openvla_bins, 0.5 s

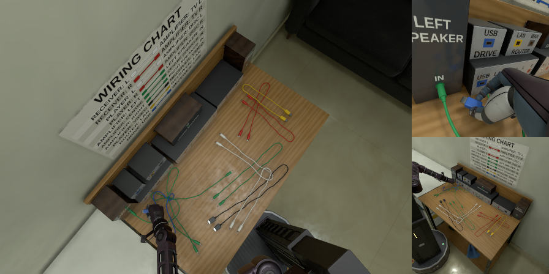R -261 336 1152, -50 19 84, -8 -98 18, 5, tips 12 28 105, 13 53 106, 5 38 54, -8 36 48, -18 35 44. Base. Camera 1240, 0 -24 -97

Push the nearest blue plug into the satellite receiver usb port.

138 120 128 121 143 180 0 128 128 128 128 128 128 128 128 128 128 128 128 128 128 128 128 128 128
